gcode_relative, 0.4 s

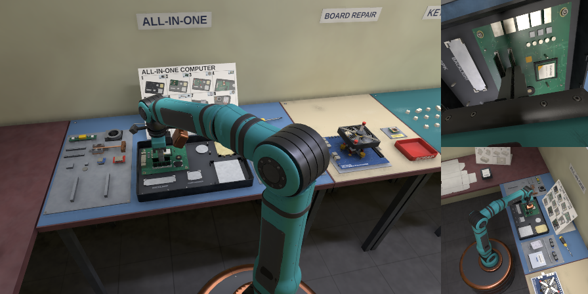R 518 360 39, 0 0 -100, 99 14 0, 2. Camera -293 213 786, 75 -8 -65, -7 -100 3

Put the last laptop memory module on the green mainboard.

G91 G1 X-0.4 Y0.5 Z3.2 A-0.1 B0.1 C0.0 S12.4
